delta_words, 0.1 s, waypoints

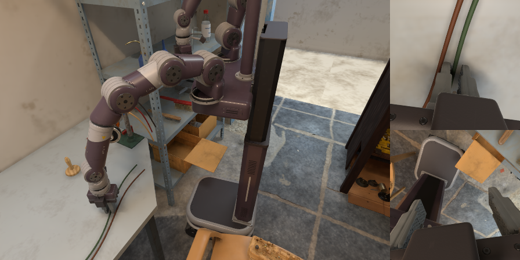R -61 460 1058, 0 100 0, -29 0 96, 94. L -353 787 512, 0 100 0, -100 0 -3, 15. Base. Camera 1599, -2 62 78, 100 3 0

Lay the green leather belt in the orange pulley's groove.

R away 1 tipaway 0 L right 0 tipaway 0 close 15 B500500500
